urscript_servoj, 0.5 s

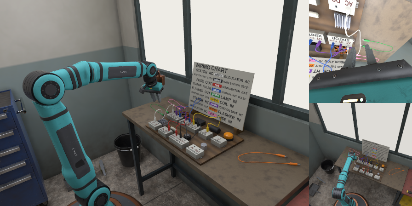R joints 19 -12 113 4 60 -14, 578 -161 151, 31 -4 -95, 11 99 0, 26. Base. Camera -547 -692 658, 83 40 -39, 40 -91 -10
servoj([0.3297, -0.2026, 1.9777, 0.0753, 1.0529, -0.2468])
rq_move(195)
set_base([0.000, 0.000, 0.0000])

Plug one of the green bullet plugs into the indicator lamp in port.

servoj([0.2829, -0.0021, 1.7793, -0.0015, 1.3744, -0.4753])
